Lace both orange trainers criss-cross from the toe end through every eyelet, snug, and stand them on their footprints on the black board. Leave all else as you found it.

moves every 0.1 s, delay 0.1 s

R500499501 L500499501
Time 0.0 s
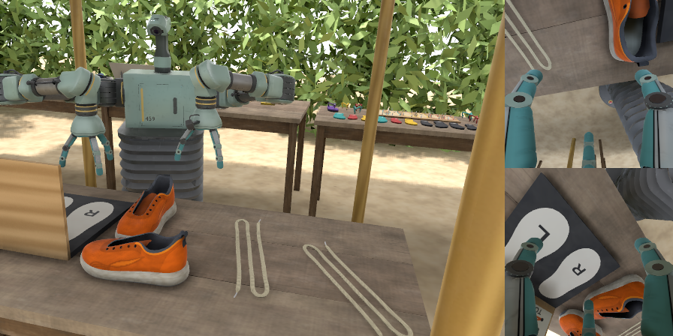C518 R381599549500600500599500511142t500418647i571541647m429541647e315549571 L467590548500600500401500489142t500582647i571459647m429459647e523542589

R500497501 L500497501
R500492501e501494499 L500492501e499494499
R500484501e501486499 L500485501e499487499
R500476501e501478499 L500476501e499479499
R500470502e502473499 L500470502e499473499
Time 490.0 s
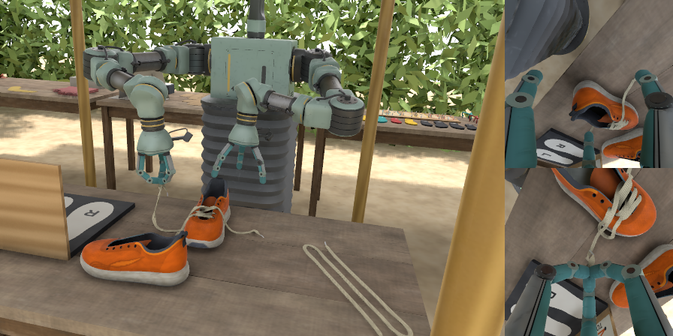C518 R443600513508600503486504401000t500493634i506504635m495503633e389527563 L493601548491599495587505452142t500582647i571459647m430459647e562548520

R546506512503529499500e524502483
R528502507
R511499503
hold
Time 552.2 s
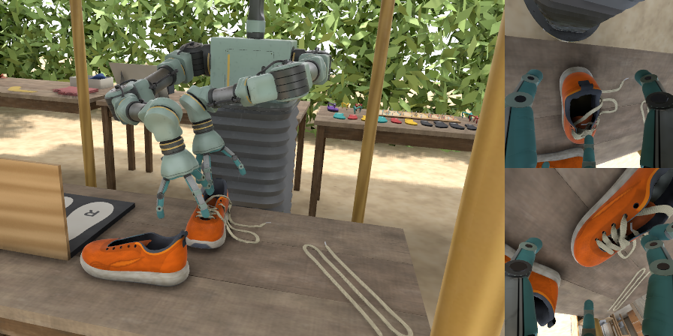C518 R464607495529596497596471505142t500418646i578543643m429541647e408552555 L477605540528596494589476538142t500582646i571459647m424456644e524528522

R502500503i503502498 L501499499m497496498
R503505505i502502499 L501505498m497496498
R504512508i501501499 L502511497500500500500m498497499
R504514508i501501499 L502514498e504519500
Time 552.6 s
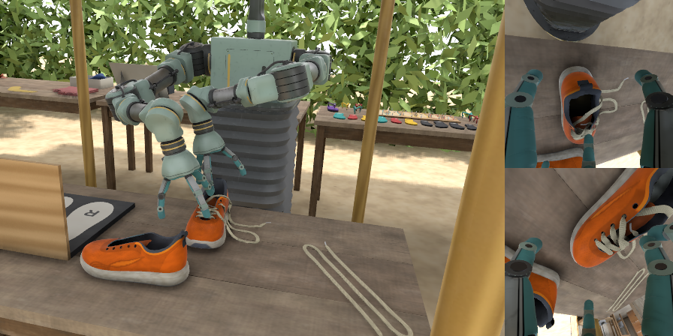C518 R465608495529596497596471505142t500418646i576542645m429541647e408553556 L478606540528596494589477538142t500582646i571459647m426457645e524528522

R503513506i502502499 L502513499m497497498
R503510503i503502499 L501510499m496497498
R502510502 L501509499m496498498
R502509502 L502508500
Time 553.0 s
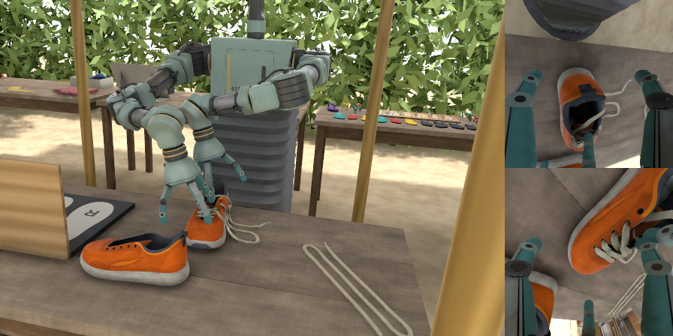C518 R465612497529596497596471505142t500418646i571541647m429541647e408556557 L478611539528596494589476538142t500582646i571459647m429458647e525534522

R502509502 L502508500
R503508501 L502508500
R503508499 L502507500
R503507499 L502506500m496497497
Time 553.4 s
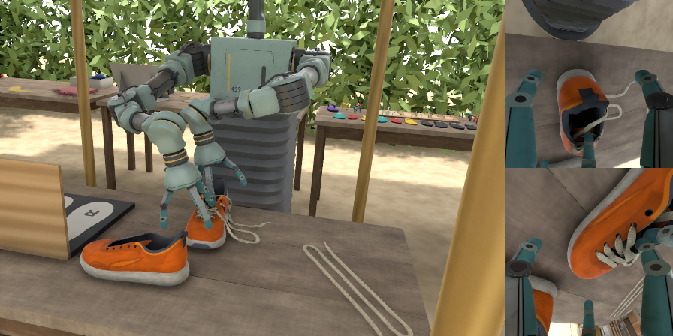C518 R466616497529596497596471505142t500418646i571542647m429541647e409558557 L478614539528596494589476538142t500581646i571459647m429459647e525536522

R503506500i503501497 L502506500
R503506501 L502506500
R503505501 L503506500
R502504501i503501499 Lm497498498
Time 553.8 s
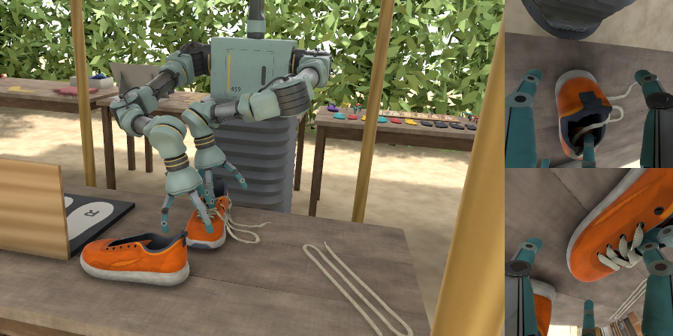C518 R466618496529596497596471505142t500418646i571541646m429541647e411559557 L479616539528596494589476538142t500581646i571459647m428458646e526538522

L502502500
L501500501m497498499
hold
Lm497499499
